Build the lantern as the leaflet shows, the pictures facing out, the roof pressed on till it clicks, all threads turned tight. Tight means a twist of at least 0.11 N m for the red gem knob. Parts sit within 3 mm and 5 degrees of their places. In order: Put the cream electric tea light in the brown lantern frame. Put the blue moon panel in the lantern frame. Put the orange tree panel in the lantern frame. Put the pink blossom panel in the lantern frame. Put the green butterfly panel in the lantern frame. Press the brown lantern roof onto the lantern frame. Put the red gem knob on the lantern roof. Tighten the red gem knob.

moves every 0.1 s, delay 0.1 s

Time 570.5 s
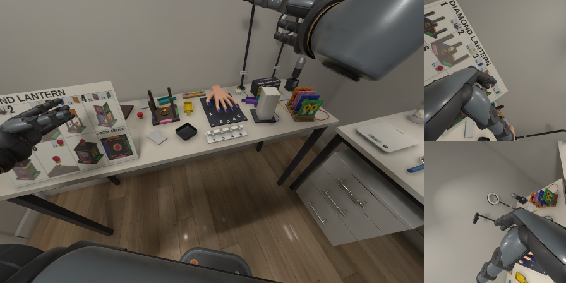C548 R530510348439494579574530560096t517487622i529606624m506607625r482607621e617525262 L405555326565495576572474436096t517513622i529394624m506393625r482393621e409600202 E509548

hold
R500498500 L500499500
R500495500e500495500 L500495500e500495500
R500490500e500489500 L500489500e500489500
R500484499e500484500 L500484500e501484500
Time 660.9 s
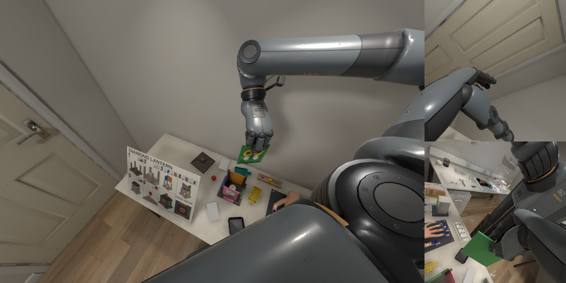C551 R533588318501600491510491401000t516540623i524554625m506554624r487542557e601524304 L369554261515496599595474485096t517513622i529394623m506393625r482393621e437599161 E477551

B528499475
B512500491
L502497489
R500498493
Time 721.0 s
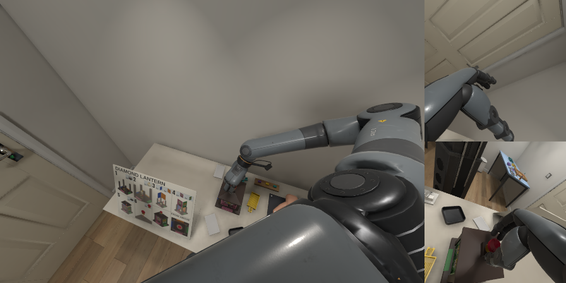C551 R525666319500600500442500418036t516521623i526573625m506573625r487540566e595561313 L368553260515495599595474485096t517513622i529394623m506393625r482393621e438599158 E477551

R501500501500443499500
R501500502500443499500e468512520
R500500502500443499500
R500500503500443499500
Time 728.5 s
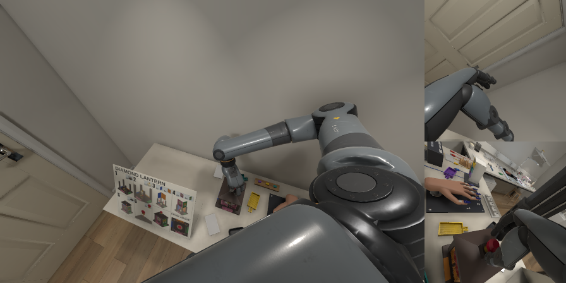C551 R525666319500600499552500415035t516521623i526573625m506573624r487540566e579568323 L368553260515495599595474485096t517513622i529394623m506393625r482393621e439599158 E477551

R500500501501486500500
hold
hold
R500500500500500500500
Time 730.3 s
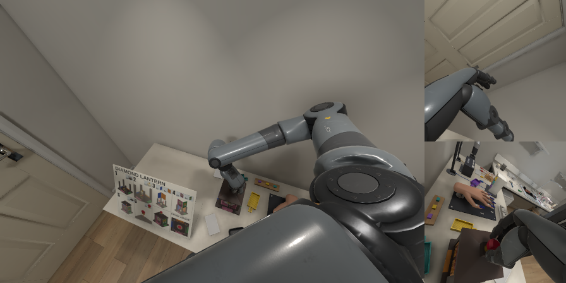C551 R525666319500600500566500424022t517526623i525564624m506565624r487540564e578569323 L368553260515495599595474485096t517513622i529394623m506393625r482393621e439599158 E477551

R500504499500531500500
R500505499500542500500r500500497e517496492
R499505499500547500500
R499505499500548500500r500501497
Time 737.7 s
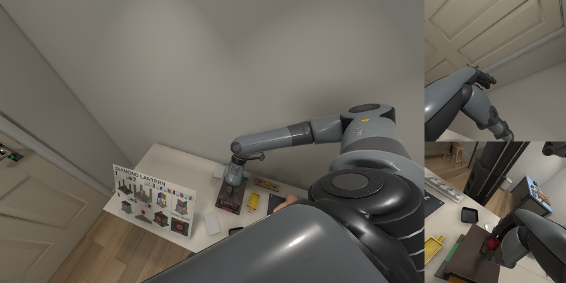C551 R525667319500600501452501413021t514526623i525563624m506565624r486542556e595562314 L368554260515495599595474485096t517513622i529394623m506393625r482393621e438599159 E477551

R499505499500510501500
hold
R499505500499501500500
hold
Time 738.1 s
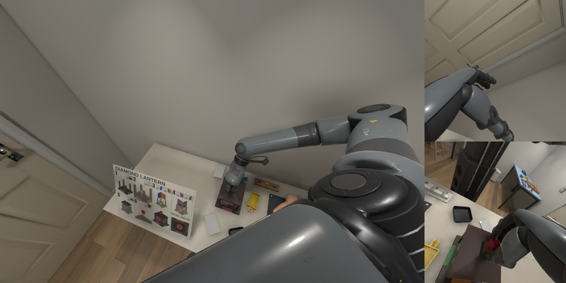C551 R524667319500600501442500418021t514526623i525563624m506565624r486542556e596561313 L368554260515495599595474485096t517513622i529394623m506393625r482393621e438599159 E477551

hold
R499505499500508500500
R499505499500515500500t507521494
R499505499500516500500
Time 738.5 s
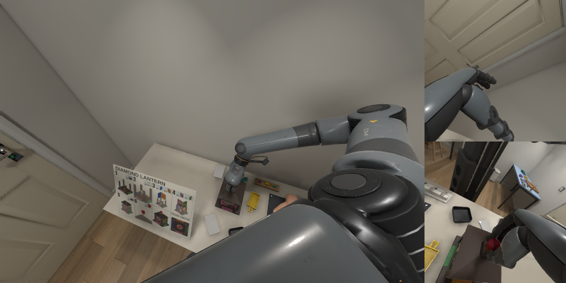C551 R525667319500600500436500423021t514526623i525563624m506565624r486542556e598560311 L368554260515495599595474485096t517513622i529394623m506393625r482393621e439599159 E477551

R499505499500514500500
R499505499500509500500t510521494
hold
hold
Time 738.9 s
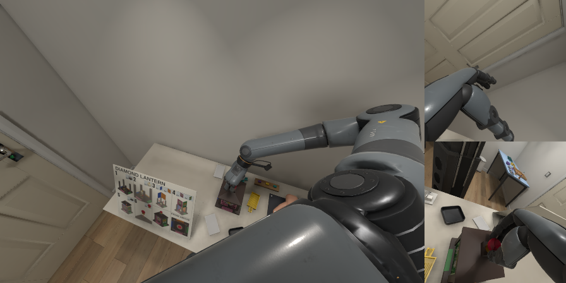C551 R524667319500600501425501433021t514526623i525563624m506565624r486542556e599560310 L368554260515495599595474485096t517513622i529394623m506393625r482393621e438599159 E477551

R499503500t506517496i499495498m500494498
Rt502506499i500498499m500498499
Rt499500500i500501500m500501500
R499501500t499499500i500501500m500501500
R499494500t500498499i500502500m500502500
R499485500t500498500i500502500m500503500
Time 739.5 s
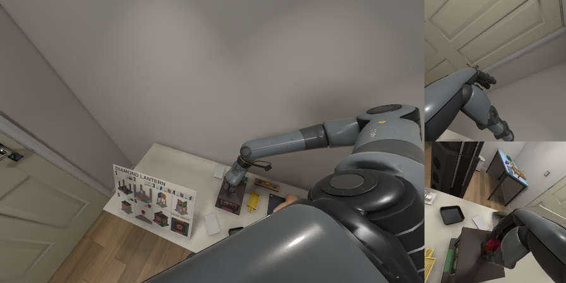C551 R524666319500600500425501434026t514523623i525565624m506567624r486542556e600559309 L368554260515495599595474485096t517513622i529394623m506393625r482393621e439599158 E477551

R500474500t500495500i501507500m500506500r500499502
R500467499t501493501i501511501m500509501r500499505
R500464499t502495500r500500506
R500464500r500499506
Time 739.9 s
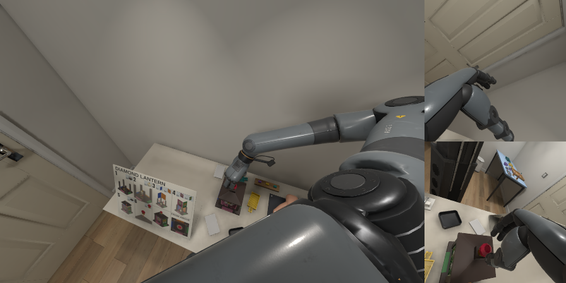C551 R524653319500600501425501434041t515517624i526575625m506575625r487541561e603550307 L368554260515495599595474485096t517513622i529394623m506393625r482393621e439599158 E477551

R500469501m500502500r500499505
R500478500r500499504
R500488500
hold
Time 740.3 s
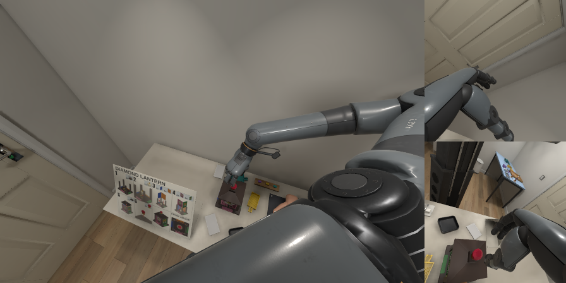C551 R524643319500600501425501434043t516517623i526576625m506577625r487540566e605544304 L368554260515495599595474485096t517513622i529394623m506393625r482393621e439599158 E477551

hold
hold
hold
hold
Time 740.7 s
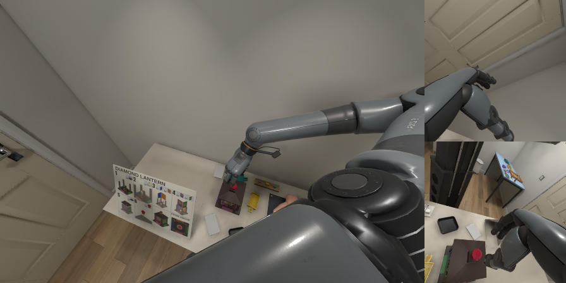C551 R524643319500600500425501434043t516517623i526576625m506577625r487540566e605544304 L368554260515495599595474485096t517513622i529394623m506393625r482393621e439599158 E477551

hold
hold
hold
hold
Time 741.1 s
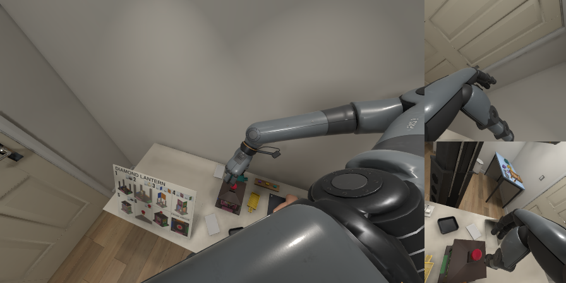C551 R524643319500600500425501434043t516517623i526576625m506577625r487540566e605544304 L368554260515495599595474485096t517513622i529394623m506393625r482393621e439599158 E477551

done
